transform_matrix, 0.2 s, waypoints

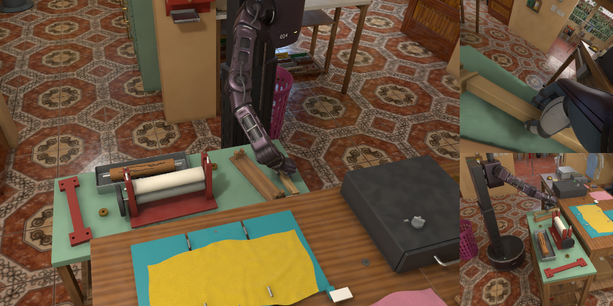R 466 -296 24, -20 7 -98, 31 95 1, 17, tips 12 22 104, 20 51 105, 5 51 104, -8 34 48, -18 34 43. Base. Camera 1203 -1117 1080, -59 46 -66, 59 80 2
matrix: -0.929 0.312 -0.198 0.466 0.304 0.950 0.071 -0.296 0.210 0.006 -0.978 0.024; gripper: 0.017; thumb: 0.012 0.022 0.104; index: 0.020 0.051 0.105; middle: 0.005 0.051 0.104; ring: -0.008 0.034 0.048; little: -0.018 0.034 0.043
base: 0.000 0.000 0.000

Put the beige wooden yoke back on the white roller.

matrix: -0.937 0.287 -0.198 0.463 0.275 0.958 0.086 -0.284 0.214 0.026 -0.976 0.026; gripper: 0.002; thumb: 0.015 0.048 0.095; index: 0.018 0.037 0.100; middle: 0.005 0.040 0.099; ring: -0.008 0.035 0.047; little: -0.018 0.035 0.042
